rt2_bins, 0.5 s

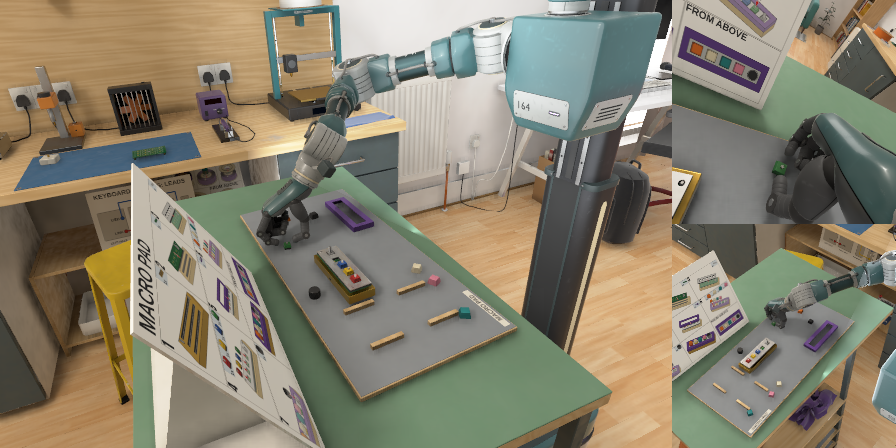R 622 -128 18, 5 17 -98, 97 -22 1, 14, tips 17 26 107, 17 68 108, 6 44 74, -10 40 66, -21 39 59. Base. Camera 846 636 501, -36 -80 -49, -90 44 -6

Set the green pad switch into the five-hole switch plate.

0 129 129 122 128 128 128 216 128 128 128 128 128 128 128 128 128 128 128 128 128 128 128 128 128 128
